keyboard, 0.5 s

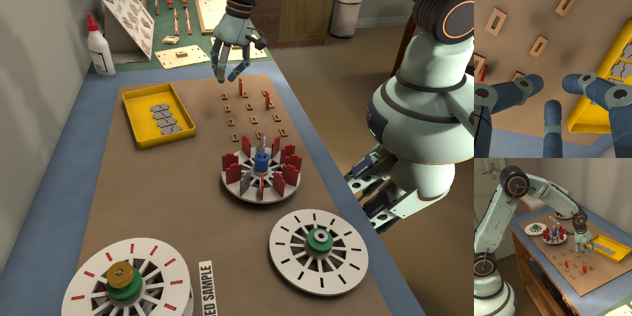R -34 377 752, -23 97 -10, -94 -25 -24, 22, tips 0 -19 147, 16 10 147, -16 9 147. Base. Camera 487, 0 66 75, 100 0 0

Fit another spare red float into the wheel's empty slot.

> d103 f14 s6 i4 e6 l11
